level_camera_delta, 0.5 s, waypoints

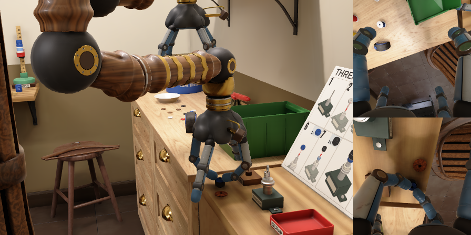R 89 426 1025, 0 100 0, -89 0 45, 12, tips 0 -16 163, 142 0 161, 0 16 163, -141 0 161. L 30 186 1362, 0 100 0, 60 0 -80, 195, tips 0 110 179, 110 0 179, 0 -110 179, -110 0 179. Camera 444, -1 25 97, 100 4 0

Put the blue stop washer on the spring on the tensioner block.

R505475495500499500488t500504497i485500510m500493496r515500510 L500500500500500500500
